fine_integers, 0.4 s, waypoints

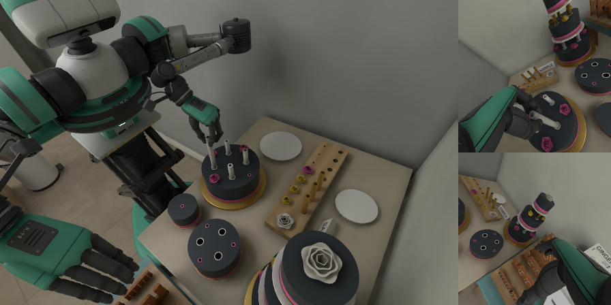R 519 -294 314, 1 0 -100, 91 41 1, 96, tips 15 -12 123, 21 106 124, 4 106 125, -13 107 122, -28 104 102. L 396 86 221, 2 -1 -100, -96 -28 -1, 7, tips 15 -33 124, 24 -55 126, 6 -56 125, -10 -43 56, -22 -42 51. Base. Camera 796 -237 678, -49 50 -71, 78 62 -11
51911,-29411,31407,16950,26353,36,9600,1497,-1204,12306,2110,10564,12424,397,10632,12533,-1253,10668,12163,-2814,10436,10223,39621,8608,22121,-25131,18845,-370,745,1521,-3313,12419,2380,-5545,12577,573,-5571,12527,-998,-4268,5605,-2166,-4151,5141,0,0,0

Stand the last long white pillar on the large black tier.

51900,-29408,31434,16948,26351,34,9600,1492,-1200,12307,2113,10562,12425,393,10631,12533,-1256,10666,12164,-2815,10434,10224,39642,8603,21588,-25139,18842,-365,0,1569,-4182,12198,2254,-5070,12415,563,-5189,12336,-1030,-4213,5620,-2095,-4065,5219,6,-10,-1
